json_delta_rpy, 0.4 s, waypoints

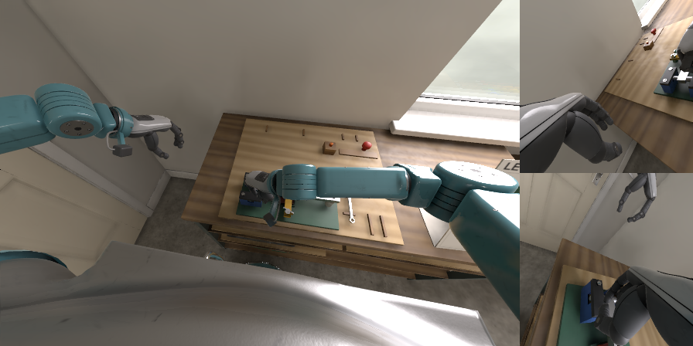R 357 56 89, 0 0 -100, 57 82 0, 0, tips 18 35 106, 19 56 108, 7 45 63. L 411 320 199, 0 0 -100, -94 34 0, 33, tips 15 -23 124, 23 -70 126, 7 -71 126. Base. Camera 130 11 588, 53 9 -85, 17 -99 0

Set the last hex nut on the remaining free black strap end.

{"right": {"position": {"x": 2.3, "y": -2.3, "z": 1.9}, "rotation": {"roll": -0.3, "pitch": -0.5, "yaw": -9.4}, "thumb": {"thumb_x": 0.8, "thumb_y": 6.0, "thumb_z": -3.1}, "index": {"index_x": 1.0, "index_y": -5.9, "index_z": -3.1}, "middle": {"middle_x": 0.0, "middle_y": -0.8, "middle_z": 0.6}}, "left": {"position": {"x": 0.0, "y": 0.3, "z": -0.2}, "thumb": {"thumb_x": -0.1, "thumb_y": 0.3, "thumb_z": 0.0}, "index": {"index_x": 0.0, "index_y": 0.1, "index_z": 0.0}, "middle": {"middle_x": 0.0, "middle_y": -0.2, "middle_z": 0.0}}, "base": {"forward": 0.0, "left": 0.2, "turn_left": 0.0}}
